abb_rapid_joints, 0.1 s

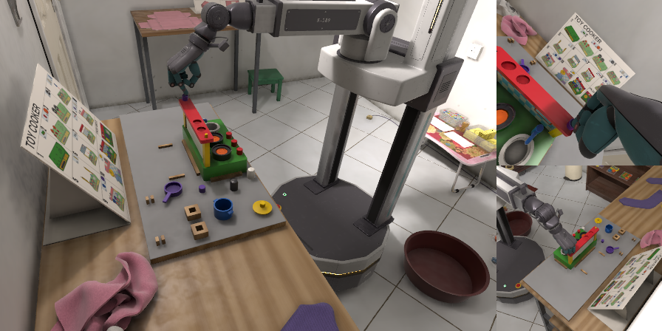R joints 16 93 46 7 -56 -12, 666 -142 1020, 0 -1 -100, 99 -11 0, 0, tips 21 45 80, 19 44 117, 6 37 89, -9 31 78, -19 32 71. Torso joints 695. Base. Camera 1079 712 1473, -49 -62 -61, -81 59 4
MoveAbsJ [15.9,92.6,46.0,6.8,-55.9,-11.7], vmax, fine, tool0;
g_MoveTo 0.0;
Set_thumb [21.3,44.7,79.9];
Set_index [18.8,43.7,116.9];
Set_middle [6.3,36.9,88.6];
Set_ring [-8.8,31.5,77.8];
Set_little [-19.5,32.2,71.0];
Set_torso [695.3];
Set_base [0.0,0.0,0.0];

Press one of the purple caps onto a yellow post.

MoveAbsJ [15.9,91.7,46.1,6.6,-55.3,-11.8], vmax, fine, tool0;
Set_thumb [20.5,45.1,79.9];
Set_index [17.8,50.0,119.6];
Set_middle [6.4,36.0,87.4];
Set_ring [-8.9,31.4,77.6];
Set_little [-19.1,32.3,70.8];
